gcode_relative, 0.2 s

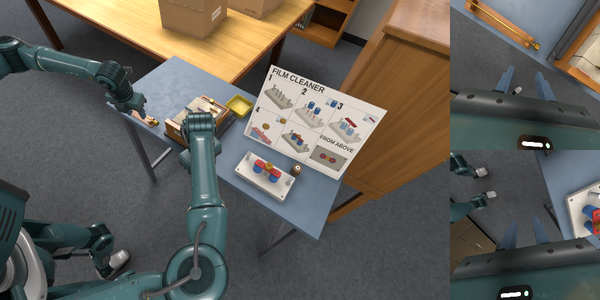R 518 -124 168, -1 -2 -100, 100 1 -1, 32. L 488 224 140, 16 13 -98, 55 -84 -2, 44. Base. Camera 330 -379 771, 41 37 -83, 75 -66 7

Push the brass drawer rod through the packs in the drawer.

T2 G91 G1 X14.1 Y5.1 Z-3.7 A1.3 B-1.0 C14.4 S43.7
